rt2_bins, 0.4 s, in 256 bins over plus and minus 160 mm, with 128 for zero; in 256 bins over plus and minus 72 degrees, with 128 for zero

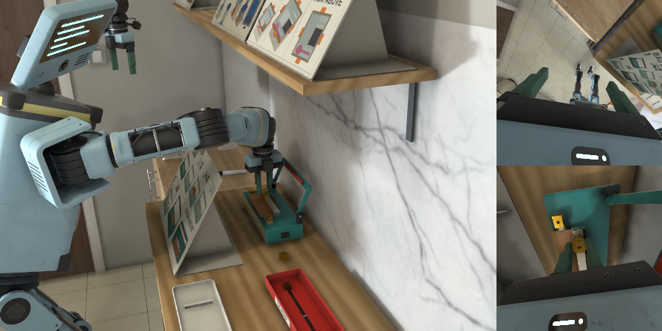R 629 -295 92, -1 0 -100, 93 -36 -1, 24. L 451 192 455, 0 0 -100, 0 -100 0, 110. Base. Camera -401 -1426 799, 60 70 -38, 74 -67 -5

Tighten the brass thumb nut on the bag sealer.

0 128 128 128 128 128 119 255 128 128 128 128 128 128 0 128 128 128
